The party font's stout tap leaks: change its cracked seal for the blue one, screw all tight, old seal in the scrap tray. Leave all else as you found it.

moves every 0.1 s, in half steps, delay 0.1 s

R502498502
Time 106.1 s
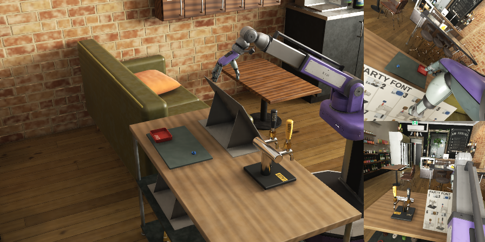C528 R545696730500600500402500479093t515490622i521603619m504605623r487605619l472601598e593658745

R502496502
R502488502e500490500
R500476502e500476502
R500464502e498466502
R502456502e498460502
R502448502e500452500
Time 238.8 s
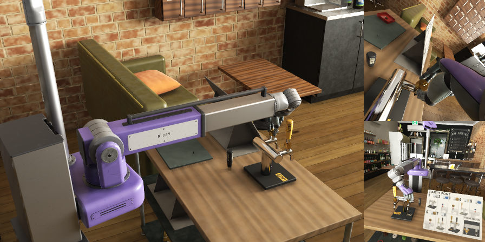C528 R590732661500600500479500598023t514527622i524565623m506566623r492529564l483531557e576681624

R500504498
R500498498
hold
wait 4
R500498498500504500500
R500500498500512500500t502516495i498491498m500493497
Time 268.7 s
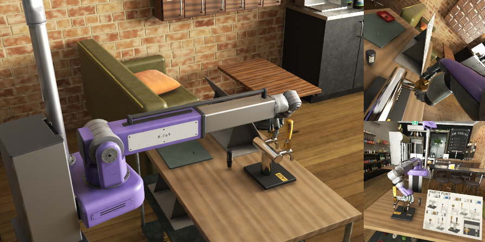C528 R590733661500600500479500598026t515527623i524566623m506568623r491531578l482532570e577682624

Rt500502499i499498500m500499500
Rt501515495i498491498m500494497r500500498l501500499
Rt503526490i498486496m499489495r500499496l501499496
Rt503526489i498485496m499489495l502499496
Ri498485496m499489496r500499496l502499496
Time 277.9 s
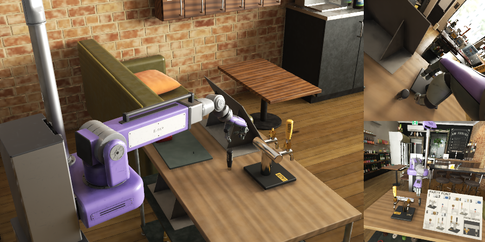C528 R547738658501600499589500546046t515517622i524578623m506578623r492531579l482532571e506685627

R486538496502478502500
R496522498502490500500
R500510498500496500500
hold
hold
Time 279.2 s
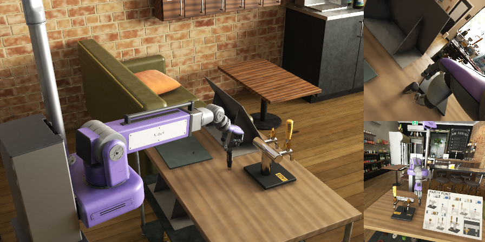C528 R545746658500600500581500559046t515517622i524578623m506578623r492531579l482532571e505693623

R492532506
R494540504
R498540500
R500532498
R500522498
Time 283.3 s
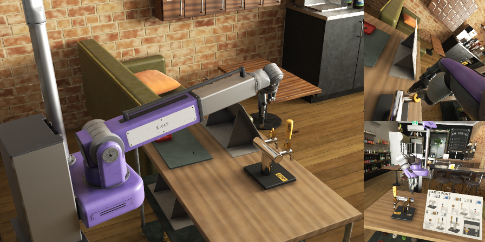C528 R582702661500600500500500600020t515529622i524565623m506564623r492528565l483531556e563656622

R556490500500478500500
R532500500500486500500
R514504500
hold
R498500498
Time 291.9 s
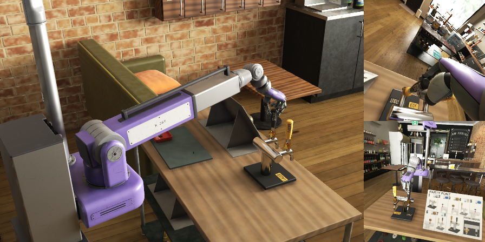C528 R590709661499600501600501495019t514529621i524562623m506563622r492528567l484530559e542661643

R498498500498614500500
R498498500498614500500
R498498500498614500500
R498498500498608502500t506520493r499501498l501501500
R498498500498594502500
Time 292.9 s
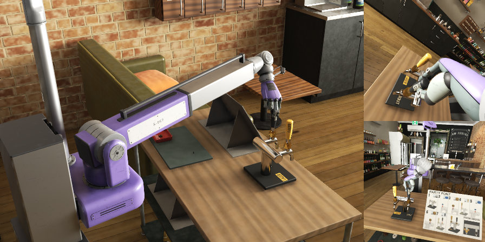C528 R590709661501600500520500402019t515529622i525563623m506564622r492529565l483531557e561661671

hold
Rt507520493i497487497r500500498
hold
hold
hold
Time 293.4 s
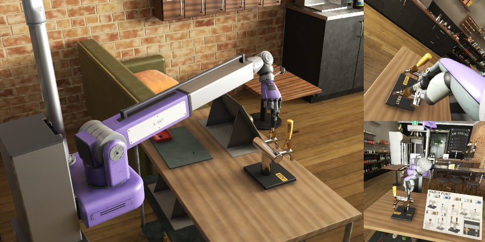C528 R590709661501600500520500402019t516529622i524563623m506563622r492529564l483531557e561661671

hold
R500498498
Rt504519493i498488497
Rt502510497i499494499m500497499r500500499l500499500
R500498500500498502500t501500500i500501500m500501500r500500501l500500501
R500498502500478502500t500499500r499500500l500501500
R500498500500450502500r500500499l500501500
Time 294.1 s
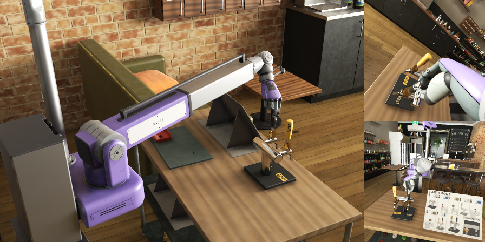C528 R590709661500600500522500402022t516528622i524564623m506565622r492529565l483531557e561661671

R500498498500420500500t500499500i499500500m500500499r500500499
R498498498500400500500t500498500i500501500m500501500
R498496498500390500500t500495500i500505500m500505500r500500501l500500501
R498496498502388498500t499496500i500508499m500506500r500500505l500500507
R498496496502384498500t499498500i500505499r499502509l500499508
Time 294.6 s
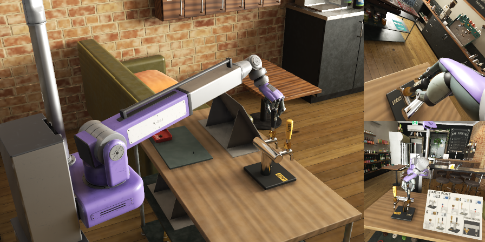C528 R590709662499600499590501457031t516524622i524569624m506570622r492528566l483532558e545661654

R498496496502384498500t499500500i500502499m500501500l500500506
R498496496502388500500r500501505l500500506
R498498496504388500500r500501503l500500505
R500498496504388500500r500501503l500501506
R502496496504386500500r500501503l500501502
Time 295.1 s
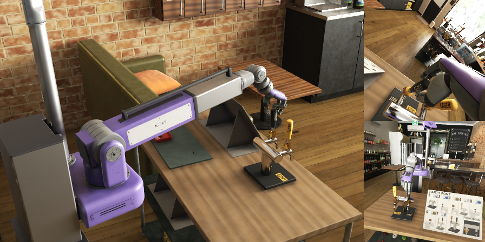C528 R590709662500600499583501556033t515523622i524571623m506571622r492531576l482531568e548661631

R502496496504386500500l500501502
R500496496504386500500i500502500m500501500l500501502
R500496498502394502500t500504500i500499500m500498500
R500496498502406502500t500505500i500495500m500496500
R500498496502438502500t500505500i500491500
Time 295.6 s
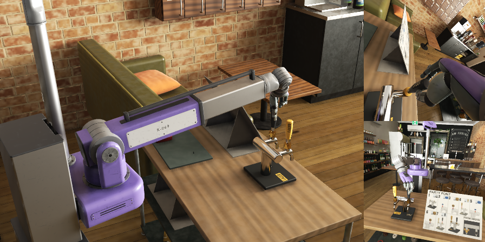C528 R590709662501600499509501600030t515525622i524571623m506570622r492531578l482532571e566661623

R500498496502472502500t500499500i500497500m500496500
R498496498i500497500m500496500
Ri500497500
R498498498500520502500t500509498i499497500r500500498l501500499
R500498498500550500500t501517495i499494499m500496498r500499496l501499496
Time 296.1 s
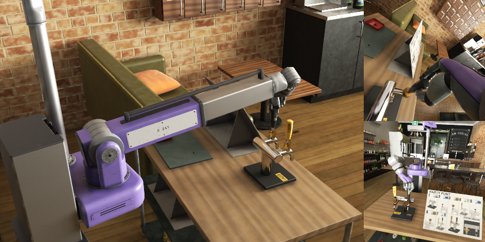C528 R590709662500600500491500600024t515526622i524564623m506564622r492531579l482532571e574661624

R498498498500580500500t502522493i498491498m500493497
R498498498500600500500t503519493i499491497m500492496r500499496l502499496
R498498500500610498500t503520493i498489497m499491496r500499496l502500496
R498498500500614498500r500499496l501500496
R498496500500614498500r500499496l501499496
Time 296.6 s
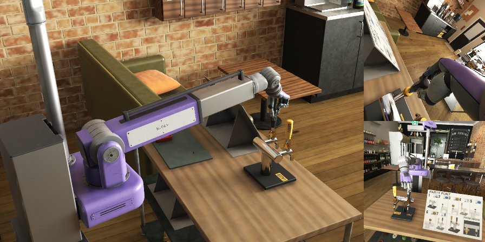C528 R590709661499600500573501568019t514530621i523564623m506564622r492530573l484531563e551661627

R498498500498612498500m500491497r500499496l500499496
R498498500498614498500t504520493i499489497r500499496l500500496
R500498500498614498500r500499496
R500498500498614498500r500499496l500500498
R500498500498614498500
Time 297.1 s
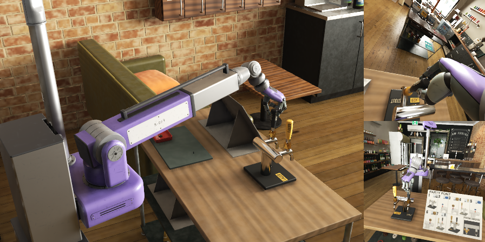C528 R590709661499600501596501472019t514530621i524564623m506564622r492528567l483531558e543661649

R500498500498614500500r500500497
R500498500498614500500
R500498500496606500500
R500498500498594502500
R500498498498564502500
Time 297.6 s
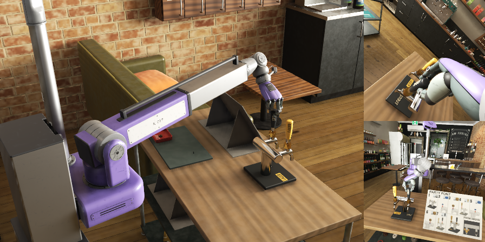C528 R590709662501600501532500405019t514530621i524564623m506564622r492528565l483530557e558661670

R500498498498530502500
Rt505519493r500501498l501501500
hold
hold
Rt503514495i499492498m500493497
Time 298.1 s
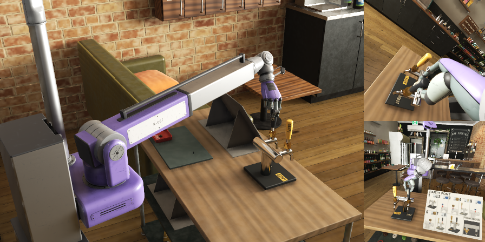C528 R590709662500600500520500402019t514530621i524564623m506564622r492529564l483531556e562661672

R500498498500494500500t501504499i500498499m500498499r500499500
R500498498500466500500t500499500i500501500m500501500
R500498498500436500500
R500498498502412500500t500499500m500501500
R498496498502396500500t500499500i500501500r500501500
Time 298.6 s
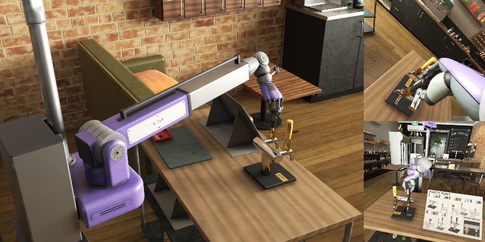C528 R590709662499600500557500418023t515528622i524566623m506566623r493528565l484531556e553661666

R498496496502388498500t500497500i500503500m500503500
R498496496502388498500t500496500m500504500
R498496496502386498500t500497500i500502500l500499501
R498496496502386498500i500502500r499501504l499500506
R498496496502388498500r499501506l500499507
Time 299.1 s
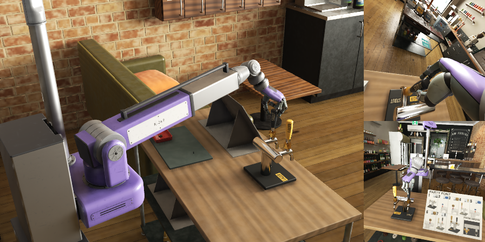C528 R590709662499600499600501496030t514525622i524569623m506570623r493529566l483531557e543661647

R498496496504388500500i500502500l499501507
R500496496504386500500r499501503l500500504
R502496496504386500500r500501503
R502498496504386502500r500501503l500501502
R500496496502390502500t501501500m501499500r500501505l500502506
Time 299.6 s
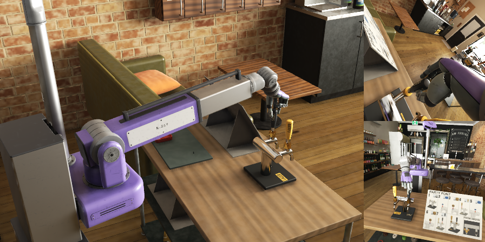C528 R590709662500600499546501589032t514524622i524571623m506571623r492531574l482531565e558661624

R500496496502400502500t501504500i500497500m501496500
R500496498504416502500
R500496498502452502500t500504500i500496500m500496500
Rt500501500i500496500m500496500l500500501
Rt500498500
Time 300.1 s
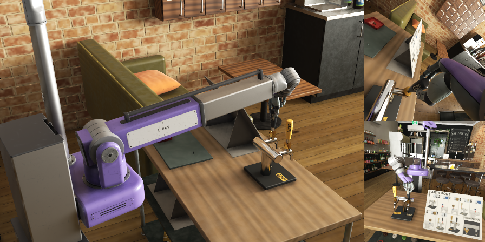C528 R590709661501600500489501599024t515528622i524567623m507566623r492532578l482533570e574661624

R498498498500506502500t499500500i499498500m499500500
R498498498500532502500t500508498m499497499r500499498l501500499
R498498498500562500500t501513497i499496499m500495498r500499496l501499496
R498498498500588500500t501510497l502499496
R498498498500604500500t502511497i499495499m500495498r500499496l502499496
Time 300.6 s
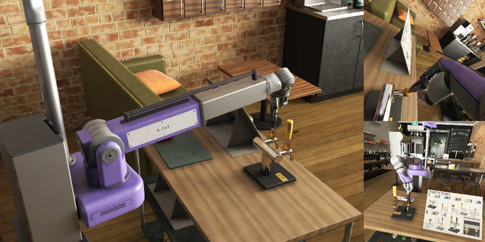C528 R590709661499600499529501596020t514529621i524565623m506564622r492531576l483532567e564661623

R498498500500612498500t503513496i499494499m499494498r500499496l501499496
R496496500500614496500t503515495i499493498m499493497r500499496l501499496
R496496500500614498500t504517494i499492498m500492497r500499496l501499496
R498498500500612498500t504519493i499491497m500491496r500499496l501500496
R498498500498614498500t504518494r500499496
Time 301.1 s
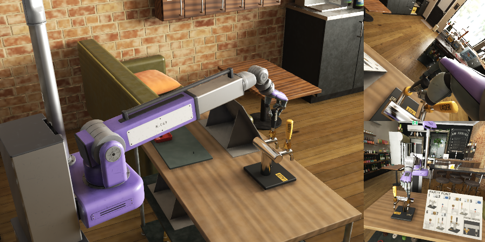C528 R590709661498600500597501525019t514530621i524565622m506564622r492529570l484530561e544662636

R498496500498614498500t504519493i498490497m500490496r500499496l500500498
R500496502498614498500i498490498r500499496l500500498
R500496500498614498500
R500496500498614500500r500500497l500501499
R500498500498612500500
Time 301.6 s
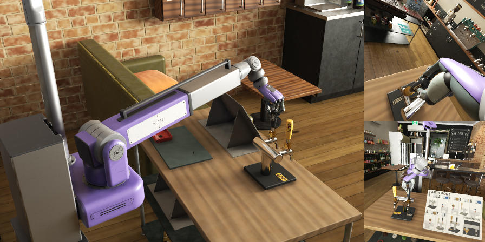C528 R590709661500600501571501430019t514530621i523565623m506564622r492528566l483530557e548661661

R502496500498600500500
R500496500498582502500r500501498
R500496498498548502500
hold
hold
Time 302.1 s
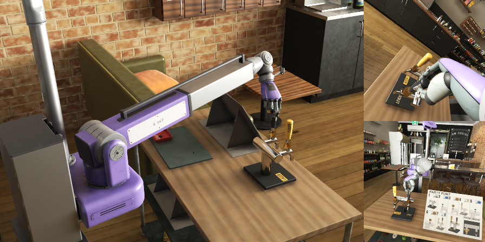C528 R590709661500600500521500402019t514530621i523565623m506564622r492529565l483531556e561661671

hold
Rt502510497i499495499m500495498
R502496498500494500500t499500500i500501500m500501500r500499500
R502498498500468500500t500499500r500499500
R500498498500438500500r500501500
R498498498500412500500t501500500i500501500m500500499r500501500
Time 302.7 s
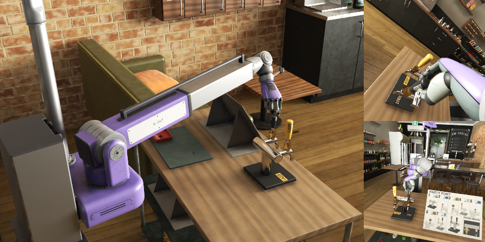C528 R590709662500600500536500407023t514528622i523566623m506566623r492528565l483531557e556661669

R498498498502396500500t500499500m500501500
R498498498502388500500t500496500i500504500m500503500
R498496496502386498500i500503500m500504500
R498496496502386498500m500502500r500500499
R498496496502386498500m500502500r499500503l500499505
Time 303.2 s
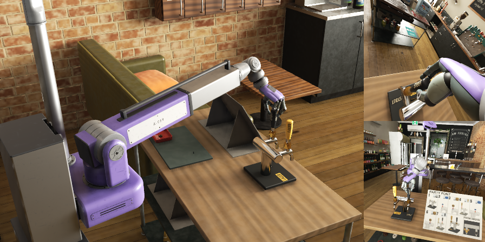C528 R590709662499600499597501475030t514525622i523570623m506570622r493529565l483531557e543662647

R500496496504386498500i500501500r499501506l500499507
R500496496504386500500l499500506
R500496496504386500500r500501503l500501504
R500496496504386500500r500501503l500501503
R500496496504388500500r500501503l500502505
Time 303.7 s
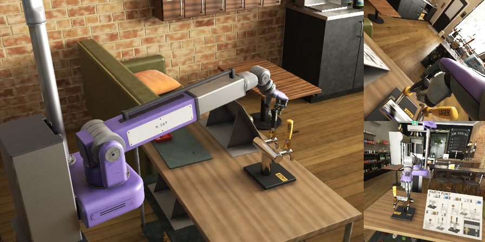C528 R590709662500600498571501571032t514524622i523571623m506571622r492530572l482531564e553662626

R500496498504388502500t501501500i500499500m500499500r499501505l500501507
R500498498502400502500t501504500i500496500m500496500
R500498498502418502500
R500496498502452502500t500504500i500496500m500496500l500501501
Rt500501500i500496500m500496500
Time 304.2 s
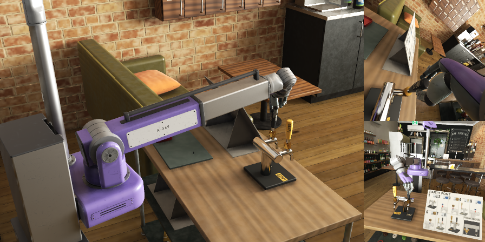C528 R590709662501600499497501600026t515527622i523568623m506568622r491532578l482532570e571661624

Ri501500500m500501500
R498498498500506502500t500508498i500497499m500498499r500499498l501500499
R498498498500532502500t501515496i499494499m500495498r501499496l502499496
R498498498500562500500t501508498i499497499m500497499
R496498500500588500500t501509497i499495499m500497499r500499496l502499496
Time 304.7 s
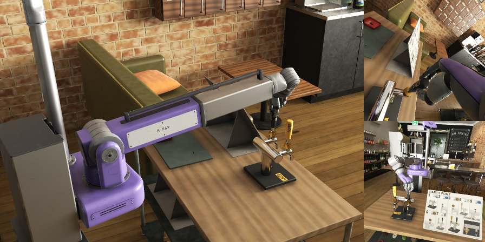C528 R590709661500600500505500600020t514529621i524565623m506564622r492531576l483532567e568662623

R498498500500604500500t502511497i499494499m499496499r500499496l501499496
R498496498500612498500t503514496i499493499m499495499r500499496l501499496
R498498500500614496500t504516495i499492498m500494498r500499496l501499496
R498498500500614498500t504517494i499491498m500493498r500499496l501500497
R498498500500614498500t504519493i498490497m500492497r500499496l500500497
